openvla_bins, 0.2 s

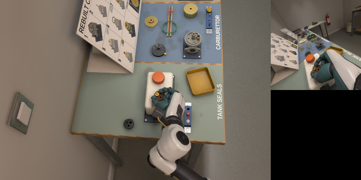R 78 16 939, -50 -28 82, 72 -67 21, 9, tips 15 30 124, 15 64 125, 6 43 74, -10 40 66, -22 39 59. Base. Camera 1815, -12 -42 -90

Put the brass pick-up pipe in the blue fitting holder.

128 128 128 128 128 128 5 128 132 128 129 125 128 128 128 128 128 128 128 128 128 128 128 128 128
